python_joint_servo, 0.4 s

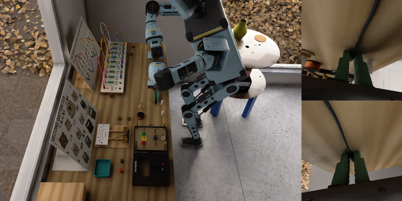R joints 121 2 -120 104 -88 98 12, 369 -100 16, 1 -62 -78, 100 0 0, 10. L joints 120 40 -124 126 -111 102 1, 365 311 16, 0 63 -78, -100 0 0, 10. Torso joints 370. Base. Camera 458 1596 1420, -3 -67 -74, -100 0 4
right.servo_j([2.116, 0.027, -2.102, 1.823, -1.537, 1.705, 0.215])
right.gripper.move(0.010)
left.servo_j([2.095, 0.705, -2.161, 2.195, -1.930, 1.786, 0.010])
left.gripper.move(0.010)
torso.move(0.370)
base.move(0.000, 0.000, 0.000)

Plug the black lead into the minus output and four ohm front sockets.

right.servo_j([2.200, 0.069, -2.022, 1.892, -1.475, 1.740, 0.235])
right.gripper.move(0.000)
left.servo_j([2.184, 0.761, -2.094, 2.265, -1.846, 1.830, -0.005])
left.gripper.move(0.000)
